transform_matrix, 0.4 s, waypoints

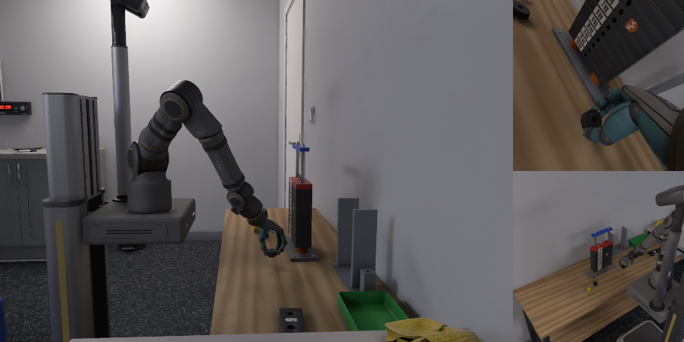R 432 -23 43, 0 0 -100, 94 35 0, 25, tips 12 20 104, 20 58 105, 5 57 105. Base. Camera 346 -1184 438, 3 99 -13, 100 -3 0
matrix: -0.353 0.936 0.003 0.432 0.936 0.353 0.005 -0.023 0.003 0.005 -1.000 0.043; gripper: 0.025; thumb: 0.012 0.020 0.104; index: 0.020 0.058 0.105; middle: 0.005 0.057 0.105
base: 0.000 0.000 0.000

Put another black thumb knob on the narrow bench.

matrix: -0.351 0.936 0.004 0.431 0.936 0.351 0.002 -0.023 0.001 0.004 -1.000 0.019; gripper: 0.028; thumb: 0.012 0.019 0.104; index: 0.020 0.059 0.105; middle: 0.005 0.058 0.105
